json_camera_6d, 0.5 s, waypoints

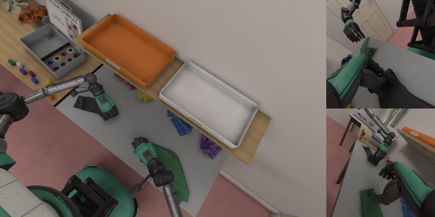R -117 201 837, -29 10 95, -48 -87 -6, 60, tips 15 9 124, 21 84 125, 4 85 125, -13 85 122, -28 86 110. L -302 35 958, -1 52 86, -57 -70 42, 3, tips 15 -35 125, 21 -53 127, 1 -51 126, -13 -48 122, -28 -49 109. Base. Camera 978, 11 -39 -91
{"right": {"position": [-0.117, 0.201, 0.837], "rotation": [-0.825, 0.477, -0.302, -0.485, -0.873, -0.055], "gripper": 0.060, "thumb": [0.015, 0.009, 0.124], "index": [0.021, 0.084, 0.125], "middle": [0.004, 0.085, 0.125], "ring": [-0.013, 0.085, 0.122], "little": [-0.028, 0.086, 0.110]}, "left": {"position": [-0.302, 0.035, 0.958], "rotation": [-0.819, 0.488, -0.302, -0.574, -0.703, 0.419], "gripper": 0.003, "thumb": [0.015, -0.035, 0.125], "index": [0.021, -0.053, 0.127], "middle": [0.001, -0.051, 0.126], "ring": [-0.013, -0.048, 0.122], "little": [-0.028, -0.049, 0.109]}, "base": [0.000, 0.000, 0.000]}

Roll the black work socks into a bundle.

{"right": {"position": [-0.117, 0.201, 0.836], "rotation": [-0.825, 0.478, -0.301, -0.485, -0.873, -0.055], "gripper": 0.060, "thumb": [0.015, 0.009, 0.124], "index": [0.021, 0.084, 0.125], "middle": [0.004, 0.085, 0.125], "ring": [-0.013, 0.085, 0.122], "little": [-0.027, 0.086, 0.109]}, "left": {"position": [-0.318, 0.010, 0.960], "rotation": [-0.696, 0.627, -0.351, -0.696, -0.468, 0.544], "gripper": 0.000, "thumb": [0.022, -0.082, 0.098], "index": [0.018, -0.024, 0.111], "middle": [0.005, -0.038, 0.118], "ring": [-0.013, -0.046, 0.121], "little": [-0.028, -0.050, 0.109]}, "base": [0.000, 0.000, 0.000]}
